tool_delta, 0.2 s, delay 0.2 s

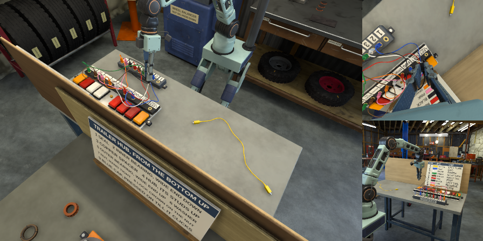R -129 654 721, -8 94 -32, 54 -23 -81, 12. Base. Camera 836, 2 81 59, 100 -3 0

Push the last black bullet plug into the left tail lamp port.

R472470531503479474488 B500500500
